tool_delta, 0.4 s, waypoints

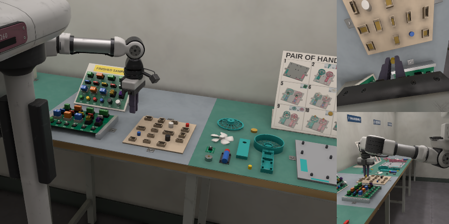R -99 554 1234, 0 100 0, -28 0 -96, 12. Camera 1427, 2 41 91, 100 -5 0

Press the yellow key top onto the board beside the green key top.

R359566495499500500488
